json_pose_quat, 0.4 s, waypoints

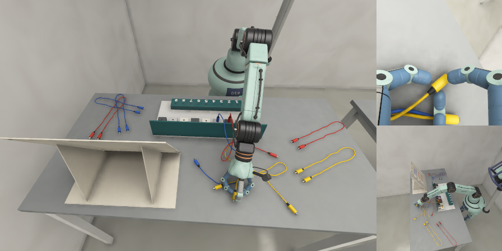R 738 -226 10, 56 -19 -80, 11 -95 30, 26, tips 0 -21 132, 19 10 133, -18 11 132. Base. Camera 968 -420 688, -67 6 -74, 11 99 -2
{"arm": {"position": [0.738, -0.226, 0.010], "rotation": [0.128, 0.945, 0.097, 0.286], "gripper": 0.026, "thumb": [0.000, -0.021, 0.132], "index": [0.019, 0.010, 0.133], "middle": [-0.018, 0.011, 0.132]}, "base": [0.000, 0.000, 0.000]}

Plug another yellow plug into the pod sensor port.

{"arm": {"position": [0.742, -0.228, 0.007], "rotation": [0.130, 0.944, 0.097, 0.286], "gripper": 0.027, "thumb": [0.000, -0.022, 0.133], "middle": [-0.018, 0.010, 0.133]}}
